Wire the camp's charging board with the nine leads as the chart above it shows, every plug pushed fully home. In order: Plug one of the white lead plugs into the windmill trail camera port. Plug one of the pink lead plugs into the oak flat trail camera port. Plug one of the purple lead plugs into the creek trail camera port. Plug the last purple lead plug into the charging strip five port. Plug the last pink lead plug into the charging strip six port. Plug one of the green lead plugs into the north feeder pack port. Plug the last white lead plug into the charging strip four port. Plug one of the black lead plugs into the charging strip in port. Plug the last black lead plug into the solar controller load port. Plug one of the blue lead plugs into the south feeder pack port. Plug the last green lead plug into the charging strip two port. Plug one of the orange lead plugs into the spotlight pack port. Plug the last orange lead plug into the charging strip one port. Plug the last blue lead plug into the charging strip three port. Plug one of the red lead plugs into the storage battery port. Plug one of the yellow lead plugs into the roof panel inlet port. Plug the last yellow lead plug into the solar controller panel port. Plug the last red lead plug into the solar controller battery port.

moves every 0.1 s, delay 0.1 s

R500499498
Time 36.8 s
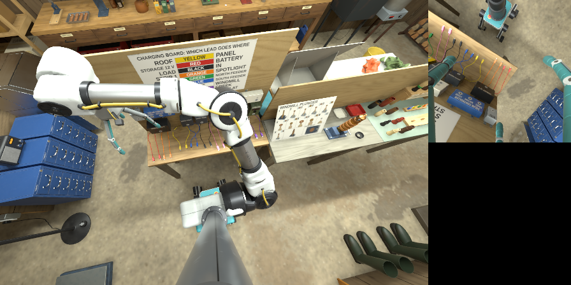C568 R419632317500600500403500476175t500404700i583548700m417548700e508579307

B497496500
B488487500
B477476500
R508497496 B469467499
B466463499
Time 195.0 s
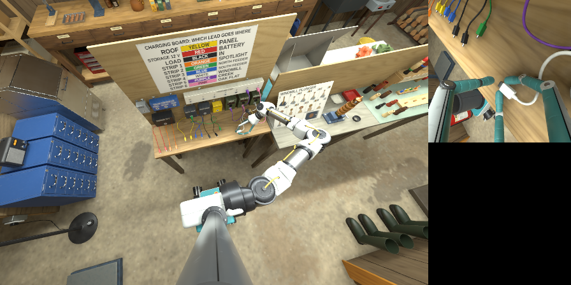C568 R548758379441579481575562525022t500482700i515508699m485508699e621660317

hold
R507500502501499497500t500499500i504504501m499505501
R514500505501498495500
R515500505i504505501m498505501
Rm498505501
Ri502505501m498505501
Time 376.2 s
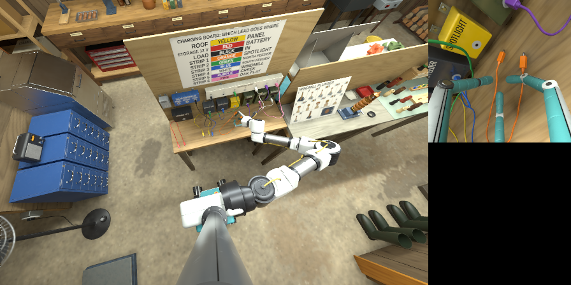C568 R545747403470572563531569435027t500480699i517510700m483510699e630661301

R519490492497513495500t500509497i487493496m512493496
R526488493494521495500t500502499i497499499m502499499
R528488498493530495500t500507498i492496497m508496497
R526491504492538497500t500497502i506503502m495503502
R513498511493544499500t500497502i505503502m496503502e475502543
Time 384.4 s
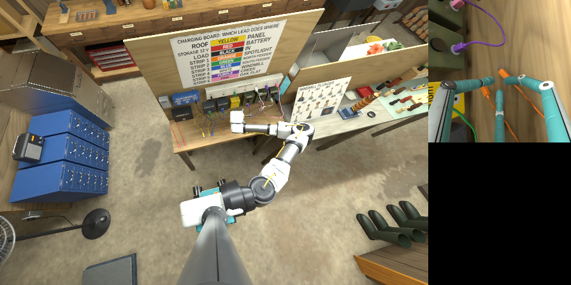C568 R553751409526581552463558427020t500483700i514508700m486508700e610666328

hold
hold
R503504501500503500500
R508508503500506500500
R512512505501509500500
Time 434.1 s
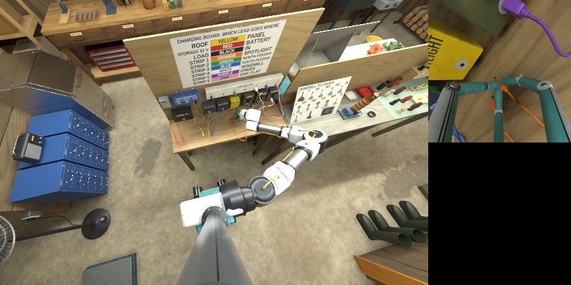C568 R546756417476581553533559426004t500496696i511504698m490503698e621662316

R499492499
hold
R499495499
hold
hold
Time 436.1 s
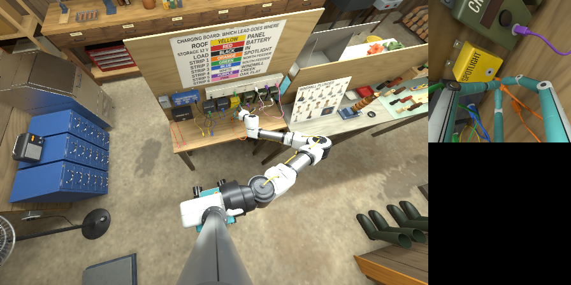C568 R545742417481565573516576437005t500496696i511504699m490503699e625665310

hold
R499496505497500499500
R499494510494499498500
R497494512494499498500
R496496510
R496499507
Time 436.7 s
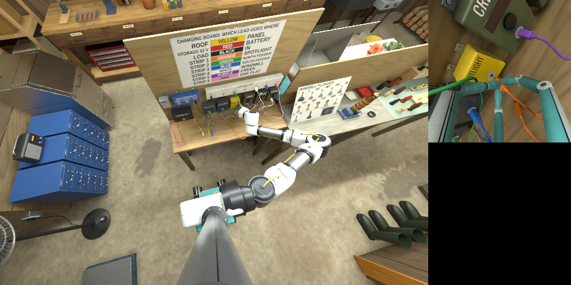C568 R545741420482569570518572433005t500496696i511504699m490503699e624664312

R497500505
R496501504
R496502502
R497501501
hold
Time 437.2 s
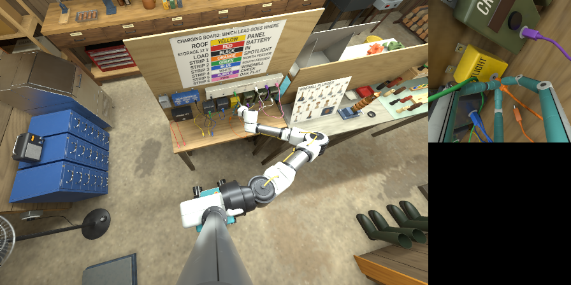C568 R544742423482570569518572433005t500496696i511504699m490503699e622664314

R499499500
Rt500505499
hold
hold
Ri482493493
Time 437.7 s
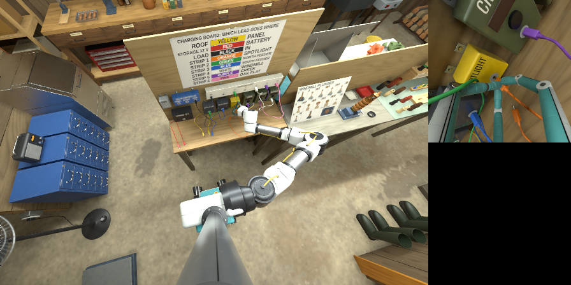C568 R544742423482570569518572433003t500498696i511503699m490502699e622664315

hold
hold
R499498500
R499497501
hold
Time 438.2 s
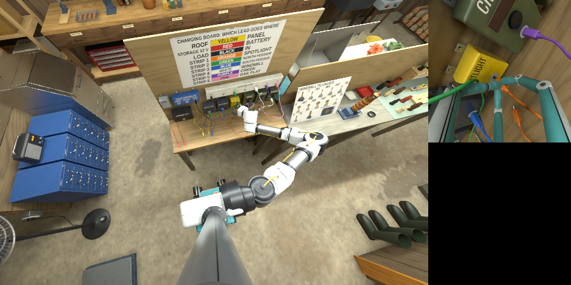C568 R544742423482570569518572433003t500498696i511503699m490502699e622664315

R499497502
hold
R499498502
hold
hold
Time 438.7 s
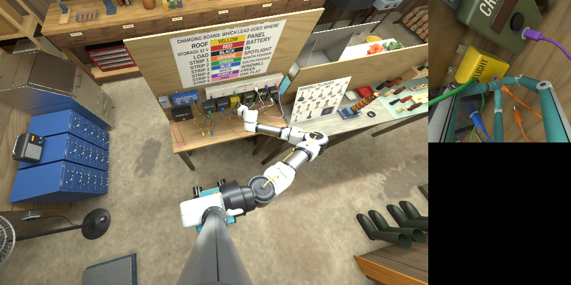C568 R544741424482570569518572433003t500498696i511503699m490503699e622664315

hold
hold
hold
R498499501
R498499502
hold
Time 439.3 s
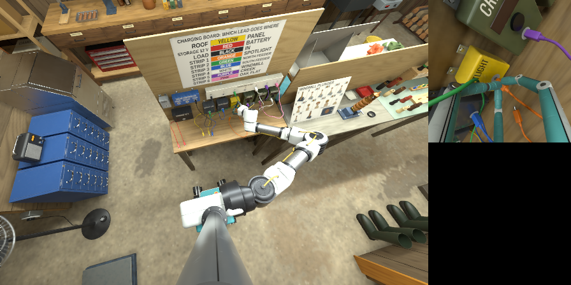C568 R544741424482570569518572433003t500499696i511503699m490503699e622664316

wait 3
Rt500503499i484493494m516493494
R499499500t500497501i490497497m509497497
Rt500487503i501504500m498504500
Rt500484504i504506501m495506501
Rt500486503i505506501m494506501
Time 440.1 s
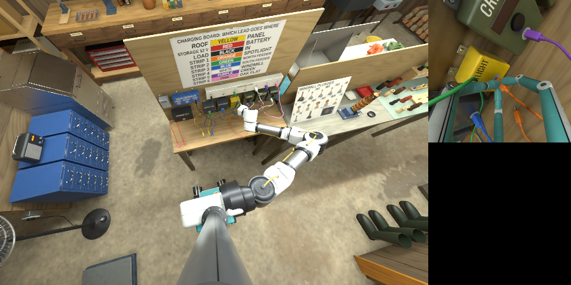C568 R544741424482570569518572433015t500487699i512507699m488506699e622664315

Rt500494501m495504500
Rt500499500i502501500m498501500
hold
Ri500499500m501499500
R499499498
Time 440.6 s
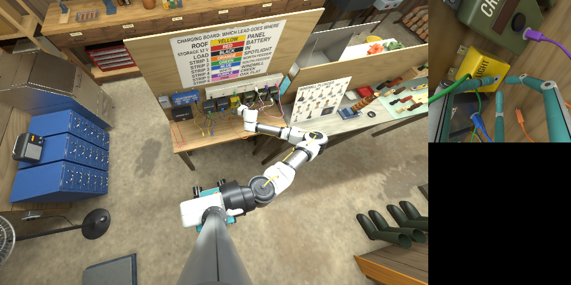C568 R544741424482570569518572433024t500482700i516510700m484509700e622664315

R500499495
R500499493
R500499493
hold
hold
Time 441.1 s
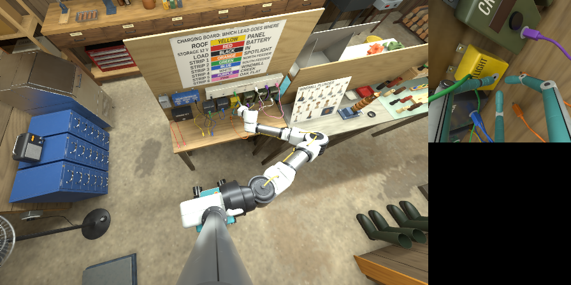C568 R544741423482570569518572433024t500482700i516509700m484509700e622664315

hold
R501499495501500500500t500501500i498499500m501500500
R502500491502500500500i499500500
R504502485503500501500
R506504480505500501500
R510508477507501502500
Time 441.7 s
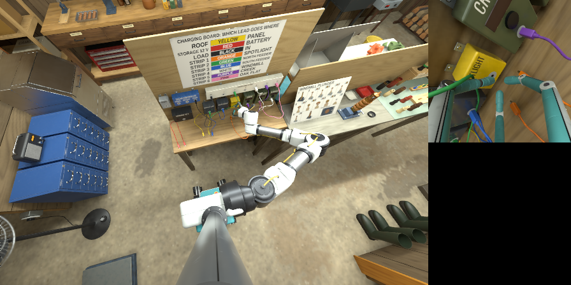C568 R545742421482569571518573434022t500483700i515508700m485509699e624664312

R513513477508500502500
R514518482508500502500
R514521488507499502500
R512522494506499502500
R509520498
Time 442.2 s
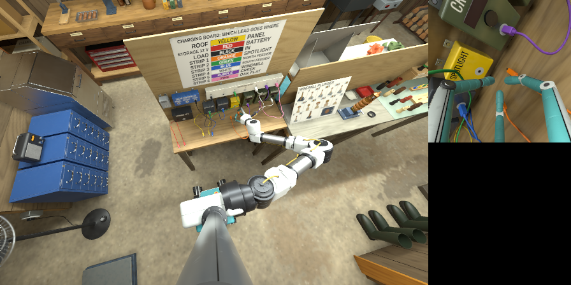C568 R550748414480560577515580442022t500483700i515509700m485509699e628668304

R505515500503499501500
R502510502
hold
R499502500
hold
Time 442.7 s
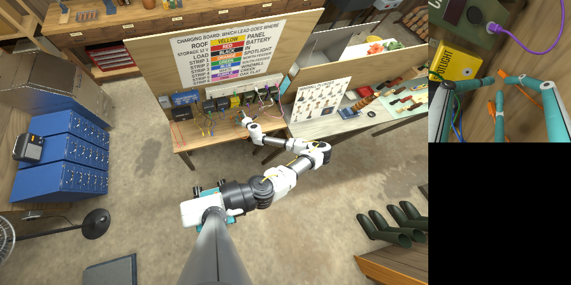C568 R552753414479557579515582445022t500483700i515509700m485509699e628670304

hold
R499498499
hold
R499498500t500501500i498499500m501499500
R500500507500499500500i499500500e498498504
R501502516500497500500
R501503522
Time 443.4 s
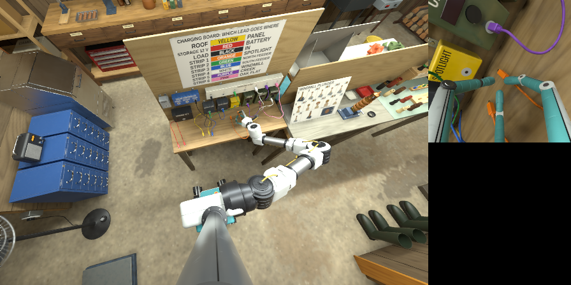C568 R552753415479557579515582445020t500484700i514508700m486508699e627670305

R501504523500497500500
R501508517
R501511509500498500500
R499510502
R499506500
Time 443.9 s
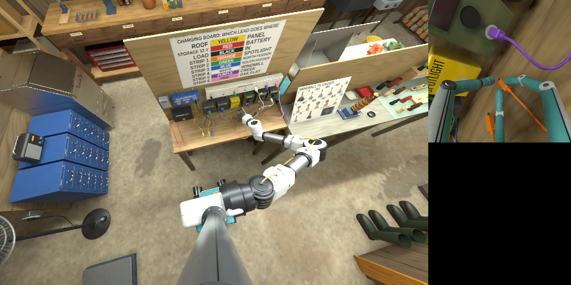C568 R553757423476558578517582445019t500484700i514508700m486508699e625672309

R499502499
hold
hold
Rt500503500i497499500m502499500
Rt500503499i496498499m504498499
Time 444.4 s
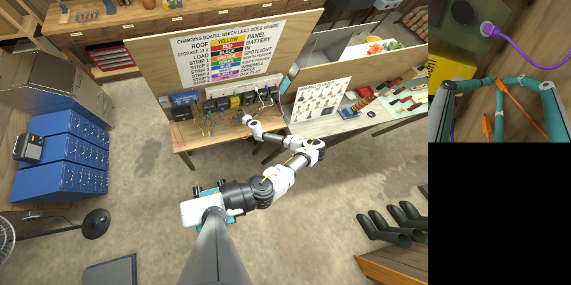C568 R553759423475557578517582445019t500484700i514507700m486507699e624672309

Rt500509497i488494496m512494496
Rt500515495i481489492m520489492
Rt500517494i477487490m523488490
R499496499t500508497i481492492m518492493
R499494499t500505498i483494493m516494494
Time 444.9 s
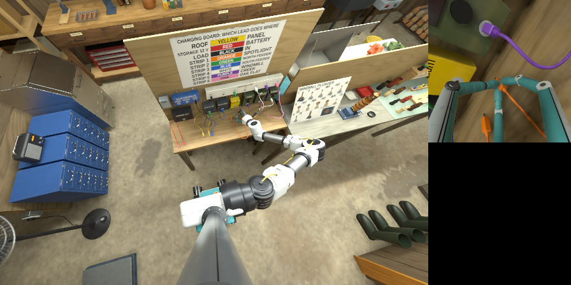C568 R553759423475558578517582445006t500494697i510503698m490503698e624672309

R499491499t500509496i478491490m522491490
R499489499t500511496i477490490m523490490
R499488499
R499489499t500510496i476491489
R499490499m523491490
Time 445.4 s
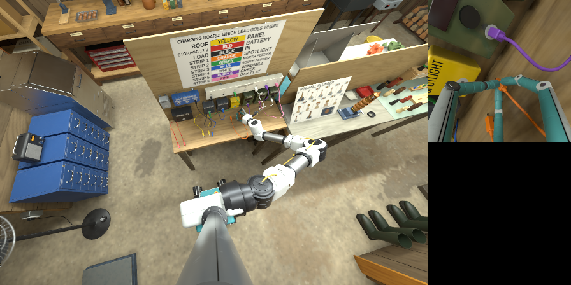C568 R553756423475557578517582445005t500494696i510503698m490503698e625671308

R499492499
Rm524491490
R499496499
Rt500506498i475492490
R499497499m525492489
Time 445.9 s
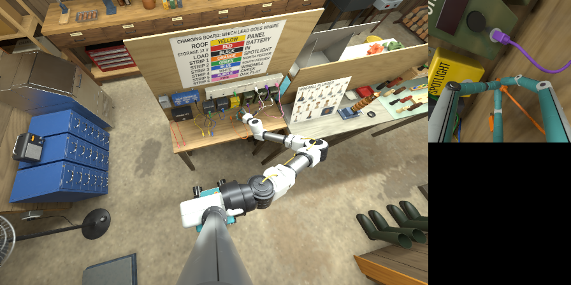C568 R553754423475558578517582445003t500497695i510503698m490502698e625670308

hold
Ri475493489m526493489
hold
Ri474493489
Rm526494489
Ri474494489
R498496497m527494489
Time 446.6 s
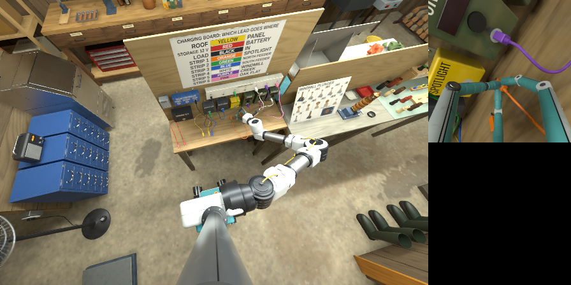C568 R553754423475557578517582445003t500497695i510503698m490503698e625670308

R497493495500501500500t500505498
R494487492501502500500i474494489m527495489
R491482490i474495489m526495489
R489479488501503500500t500504499
R487476487501503500500
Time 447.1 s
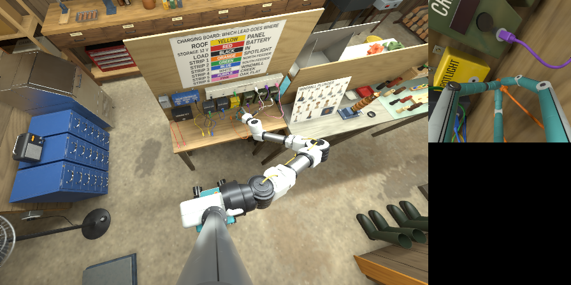C568 R551749421477557579516582445003t500497695i510503698m490503698e626669307

R485477489501503500500
R485479492501502500500
R488485494501502500500t500503499i474495489m527495489
R491489496
hold
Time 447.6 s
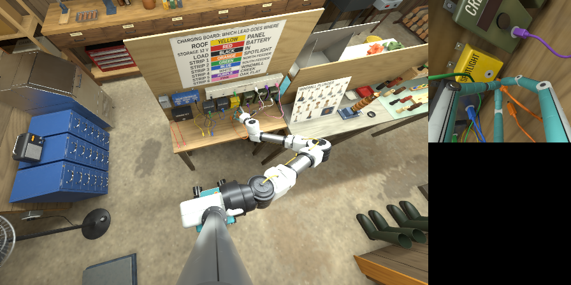C568 R546742418479556580514583446003t500497696i510503698m490503698e626667307

Ri473496489
R498497499m527496489
Rt500502500
hold
hold
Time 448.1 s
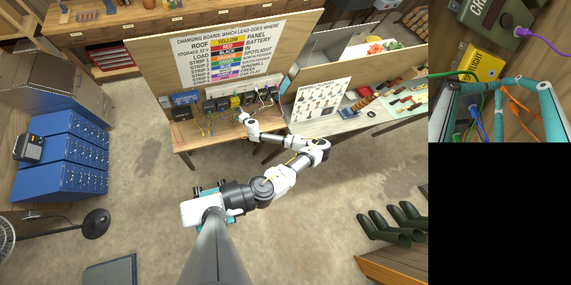C568 R546742418480556580514583446004t500497696i510504698m490504698e626667308

hold
R498498504501501501500
R497497509502501501500i473496489
R496497511t500501500m528496489
R497497511
R497498508
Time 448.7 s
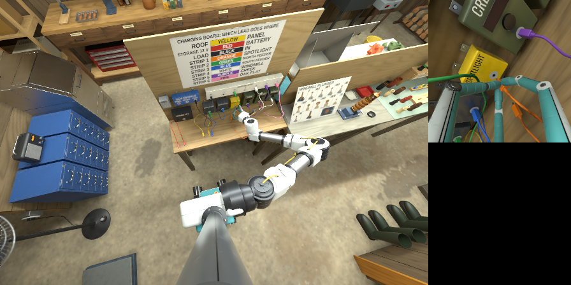C568 R545741420480555581513584447004t500496696i510504698m490504698e625668309

R496500505
R496501503t500511495i476488489m524488489
R497501503
R498500502
Rm524489490
